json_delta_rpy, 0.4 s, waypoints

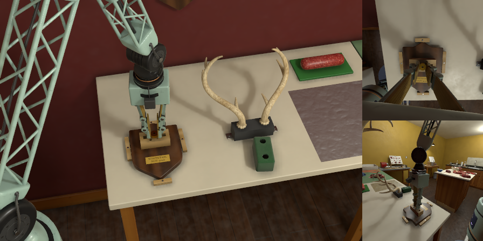R 534 260 82, 0 0 -100, 92 -40 0, 23. Camera 188 -734 1312, 27 60 -75, 90 -43 -2

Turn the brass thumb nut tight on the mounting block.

{"arm": {"position": {"x": -1.0, "y": -0.2, "z": 0.0}, "rotation": {"roll": 0.0, "pitch": -0.1, "yaw": -32.5}, "grip": 0.00}}
